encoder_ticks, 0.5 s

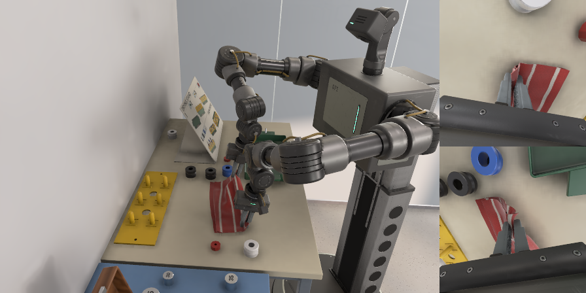R joints 101 14 -117 119 -70 -12 -59, 464 -134 76, 20 -6 -98, -93 31 -21, 7. L joints 91 10 -116 104 -62 -16 77, 497 75 15, 20 -5 -98, 95 -25 20, 7. Torso joints 766. Base. Camera 829 930 838, -24 -84 -49, -96 27 0
3198,2205,719,3400,1256,1909,1376,7,3084,2166,734,3227,1339,1865,2922,7,766,0,0,2048

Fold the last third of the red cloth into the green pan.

3198,2204,719,3400,1256,1908,1376,5,3086,2167,734,3227,1340,1863,2918,2,766,0,0,2048
